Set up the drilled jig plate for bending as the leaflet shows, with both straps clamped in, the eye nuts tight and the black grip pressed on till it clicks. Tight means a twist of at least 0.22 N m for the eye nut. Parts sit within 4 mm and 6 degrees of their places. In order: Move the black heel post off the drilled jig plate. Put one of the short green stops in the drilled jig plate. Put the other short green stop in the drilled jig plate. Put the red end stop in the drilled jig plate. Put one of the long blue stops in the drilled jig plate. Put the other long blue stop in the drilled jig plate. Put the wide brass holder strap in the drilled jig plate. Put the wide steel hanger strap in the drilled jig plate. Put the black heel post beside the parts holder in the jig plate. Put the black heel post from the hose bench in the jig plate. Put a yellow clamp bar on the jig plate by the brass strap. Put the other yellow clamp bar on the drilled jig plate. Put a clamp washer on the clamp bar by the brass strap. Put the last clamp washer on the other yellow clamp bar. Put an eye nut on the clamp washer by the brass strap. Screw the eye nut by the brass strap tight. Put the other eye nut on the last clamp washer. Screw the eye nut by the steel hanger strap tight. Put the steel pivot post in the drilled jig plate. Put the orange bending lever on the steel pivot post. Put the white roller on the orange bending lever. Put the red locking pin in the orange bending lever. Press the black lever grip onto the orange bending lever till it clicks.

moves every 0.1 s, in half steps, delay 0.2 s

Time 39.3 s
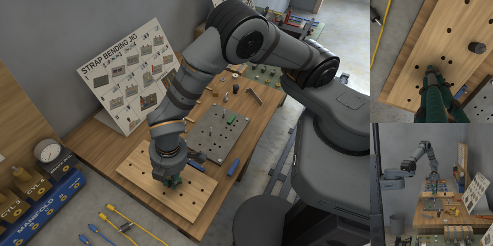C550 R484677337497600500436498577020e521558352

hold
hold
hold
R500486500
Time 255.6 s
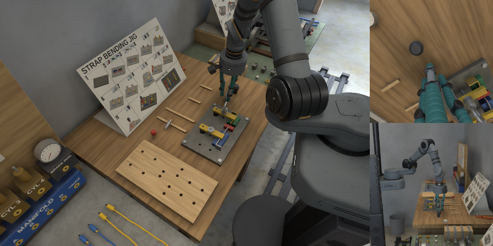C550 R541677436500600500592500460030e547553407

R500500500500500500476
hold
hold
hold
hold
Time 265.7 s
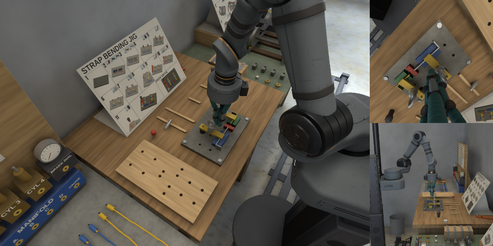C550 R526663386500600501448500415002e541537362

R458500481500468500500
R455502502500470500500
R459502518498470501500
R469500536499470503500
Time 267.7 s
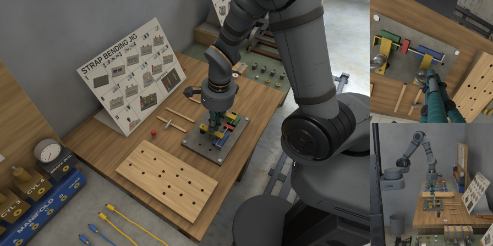C550 R518663381501600500561500421002e536538359

R489502544501470502500
R507500546501470502500
R523500540498470501500
R537500528500470500500
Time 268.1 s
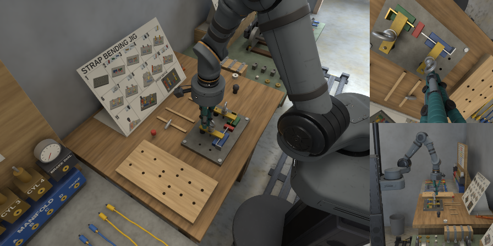C550 R514663388500600500576500435002e534539365

R546500510500470500500
R545500488500470500500
R539500473500470500500
R526500460499470498500
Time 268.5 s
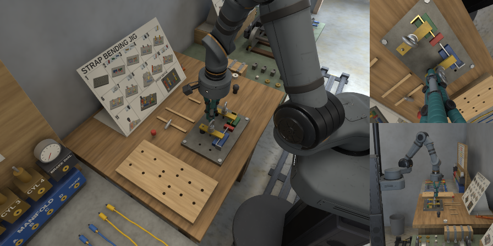C550 R522663393499600500589501454002e539538369

R510500454499470498500e506496467
R488500457501470497500e494504460
R475502461499470498500
R462502473500470500500
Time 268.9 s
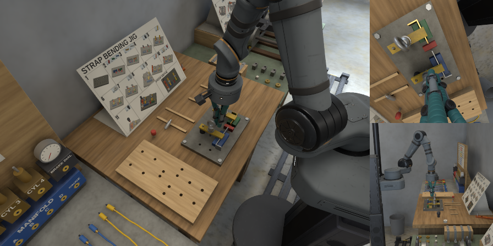C550 R526663385499600500597501476002e540537362

R454500493498470501500
R456500513498470501500
R463502528498470501500
R477500540501470502500
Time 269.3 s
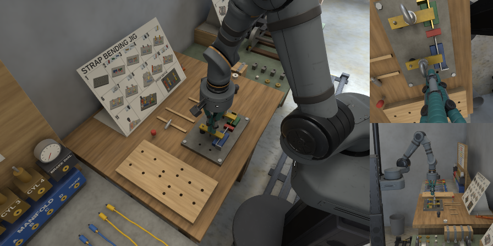C550 R518664381500600500600500499002e535538361

R491500547501470502500
R512500545500470500500
R529500536500470500500
R539500522501470502500
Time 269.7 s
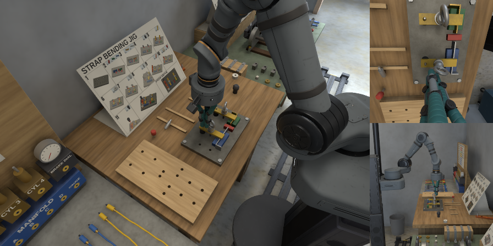C550 R514664389500600500597500523002e534539367

R545500505498470501500
R544500487499470498500
R536500471502470499500
R519500460502470499500
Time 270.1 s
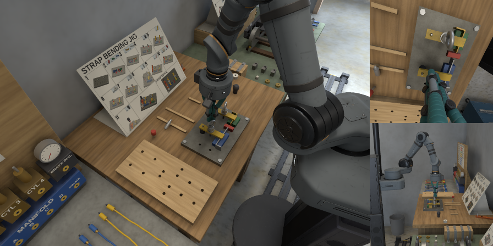C550 R523664392499600499589501545002e539537370

R506500452499470498500e504502463
R487502456499470498500
R472500463500470500500
R458500481500470500500
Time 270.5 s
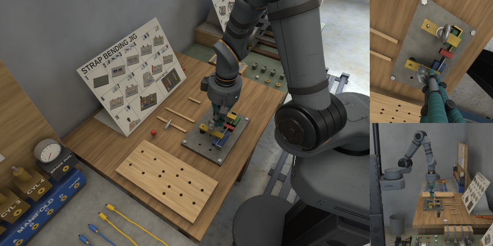C550 R525664383500600500575500566002e540537363

R454502497500470500500
R462502512498474501500
R472500519498480501500
R483500521498484501500
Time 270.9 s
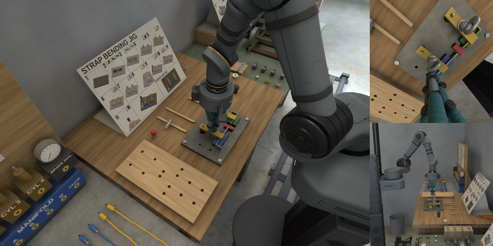C550 R517664381500600500558500581002e535538361

R493498517500488500500
R497482509
R501464502
R511460502
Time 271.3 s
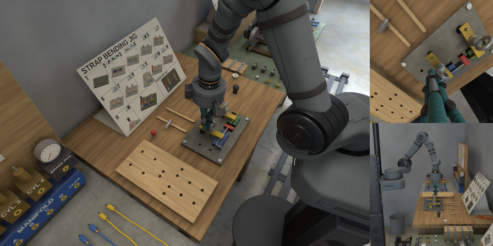C550 R514663385500600500551500586002e534538363

R519468506500500500530
R522482511
R522494511499500498500
R517500507
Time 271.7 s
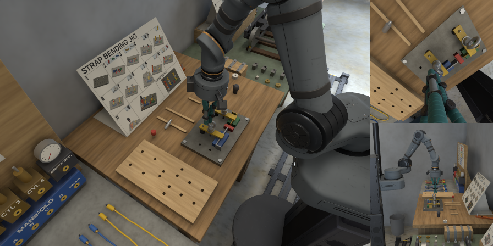C550 R517656386499600500551500586008e540534360

R511502505
R507500503
hold
R503500501
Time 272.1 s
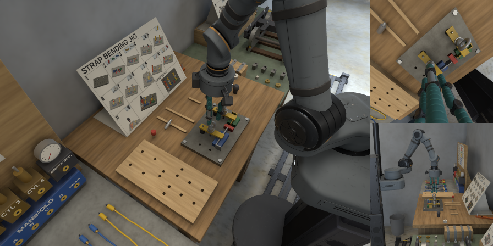C550 R520656387500600500551501586032e541533361

hold
hold
hold
R499510503500492500500
R501522504500486500500
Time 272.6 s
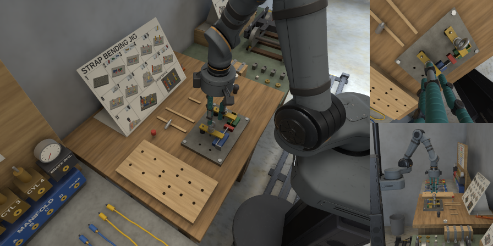C550 R521656388500600500551500586032e541533361

R501528502
R501528502500496500500
R500524500
R500516500500500500468
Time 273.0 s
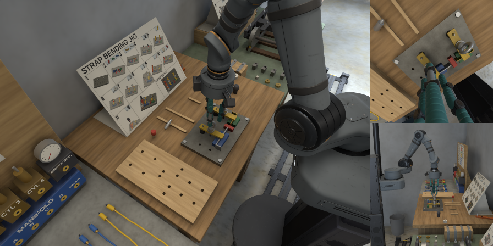C550 R521660388500600499545501589032e538536365

R500508500
hold
hold
hold
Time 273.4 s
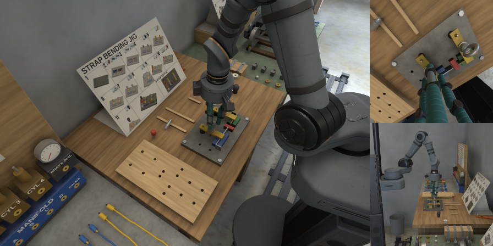C550 R521664388500600499545501589020e537537367

hold
hold
hold
R501498504499504503500
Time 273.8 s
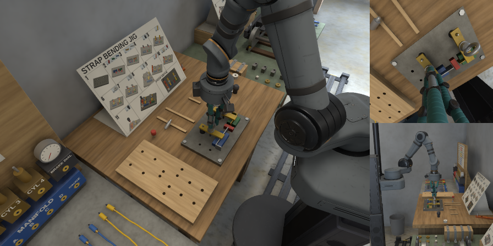C550 R521664388500600500545500589014e537537366

R502498503499522503500
R502498503498544501500
R502498503498568501500
R502498503498586501500
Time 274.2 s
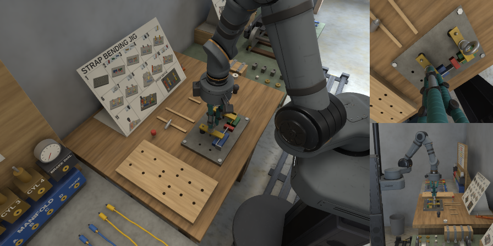C550 R521664387500600500559500581013e537537366

R502500503500592500500
R502500503500594500500
R502500503499594503500
R502500503499594503500
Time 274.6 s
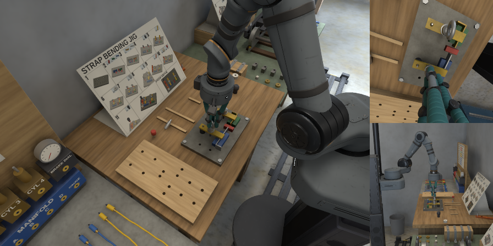C550 R521664387501600500597499526013e537538365

R502500503501594502500
R503500505501592502500
R503500505501578502500
R503500505501560502500
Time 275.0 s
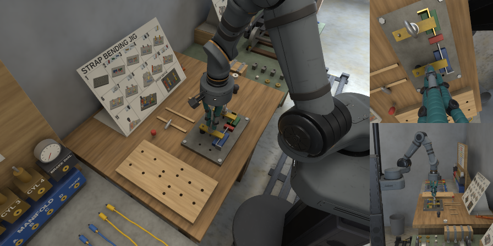C550 R521664386500600500594500466013e538538363

R505500507501534502500
R505500507503514501500
hold
hold
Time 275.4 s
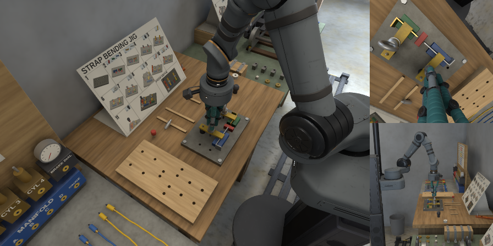C550 R520664386500600499578499437013e538539363

hold
R501500502500500500500
hold
hold
hold
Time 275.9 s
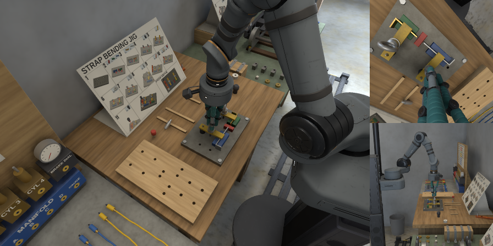C550 R520664386501600499578499437013e537539363

R500500500500500500500
hold
hold
hold
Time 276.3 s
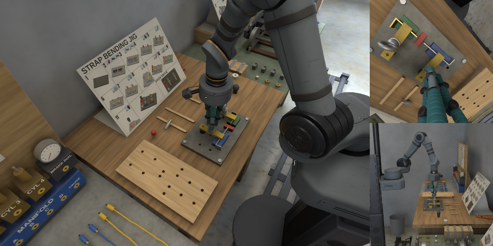C550 R520664386501600499578498437013e537539363

R500500500500500500514
R500500500500500500511
hold
hold
R500494500501502502500
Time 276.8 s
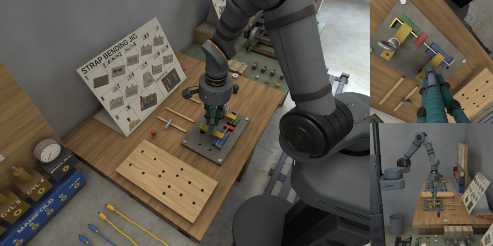C550 R520664386501600499578498437024e537539363

R502474503502506503500
R503454505504502502500
R501446504503490501500
R491452504500474500503
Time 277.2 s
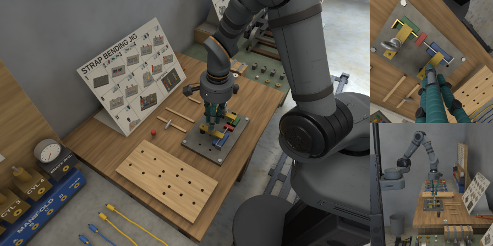C550 R521657387499600501577501437024e541535360

R477476506499448498500
R467500508501426497500
R462510509501412497500
R461510510501406497500
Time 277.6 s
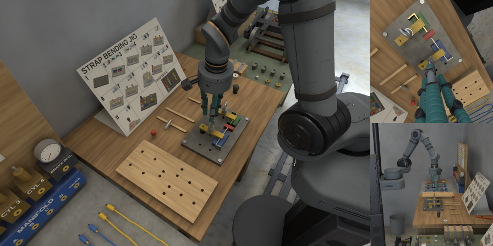C550 R515653388500600501597500476027e540533358

R461510510501404497500
R459510511501402497500
R459512511499402498500
R460512508499402498500
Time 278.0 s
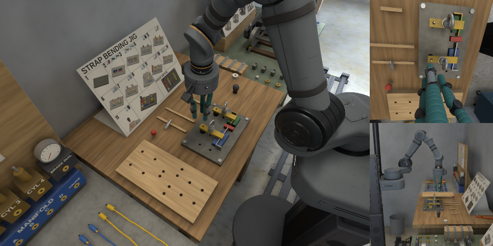C550 R506655390502600503587497549027e533536361

R460510508501402497500
R460510508499402496500
R459510511498404494500
R459510511497404495500
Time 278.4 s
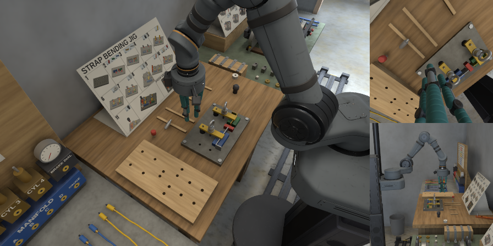C550 R499657392504600504538495592027e526539365

R459510511497402495500
R459510511498402497500
R460512508497404495500
R460510508497404492500
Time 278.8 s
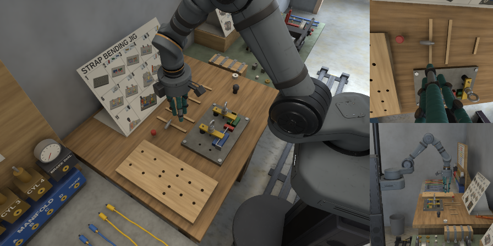C550 R489659394505600505465497594027e519542369

R462510509498408494500
R465510509497414495500
R470508509497424495500
R476510507497438495500e482520503
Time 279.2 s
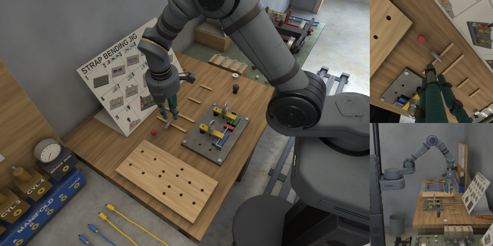C550 R480662397507599507409503542027e513547372

R481524504498456497500
R488536501499474498500
R494542502500488500500
R498538501
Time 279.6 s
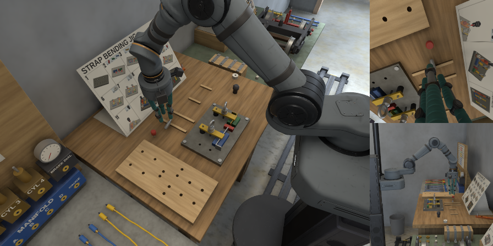C550 R477668397508599508401506513027e509552373

R500526500501500502500
R500514500
R500508500
R500504500
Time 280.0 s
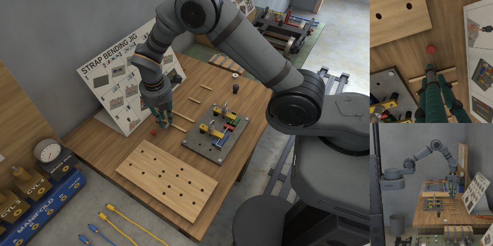C550 R476673397507599508401506513027e506555374

R500502500
hold
hold
R500502500
R498514501497496502500
